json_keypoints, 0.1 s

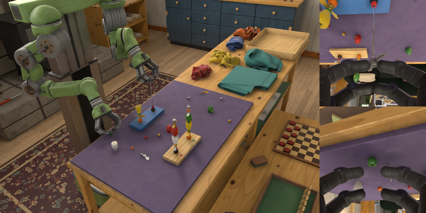R 342 -192 839, 61 -16 -78, 25 97 0, 22, tips 19 -19 131, 18 19 131, -18 19 131, -18 -19 131. L 423 61 1029, 63 -4 -78, 7 100 0, 8, tips 19 12 131, 18 -11 131, -18 -7 130, -18 7 130. Base. Camera 1180 -847 1679, -52 64 -57, 81 59 -7
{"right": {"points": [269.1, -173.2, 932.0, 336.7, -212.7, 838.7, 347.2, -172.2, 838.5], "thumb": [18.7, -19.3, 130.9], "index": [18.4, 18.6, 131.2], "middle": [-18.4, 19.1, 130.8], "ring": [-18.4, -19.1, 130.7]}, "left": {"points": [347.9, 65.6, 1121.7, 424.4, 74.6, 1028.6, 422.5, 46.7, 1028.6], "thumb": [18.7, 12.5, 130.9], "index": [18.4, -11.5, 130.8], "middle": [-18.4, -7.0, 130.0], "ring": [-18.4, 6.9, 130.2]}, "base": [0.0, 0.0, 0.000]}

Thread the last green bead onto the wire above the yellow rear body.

{"right": {"points": [269.2, -173.4, 918.1, 338.1, -207.7, 824.7, 346.0, -177.6, 824.6], "thumb": [18.7, -13.9, 130.9], "index": [18.4, 13.1, 131.2], "middle": [-18.4, 14.4, 130.8], "ring": [-18.4, -14.4, 130.8]}, "left": {"points": [348.1, 65.3, 1113.9, 424.3, 70.3, 1020.9, 422.9, 50.3, 1020.8], "thumb": [18.7, 11.3, 129.8], "index": [18.4, -9.2, 129.7], "middle": [-18.4, -5.8, 129.3], "ring": [-18.4, 5.6, 129.5]}, "base": [0.1, -0.1, 0.000]}
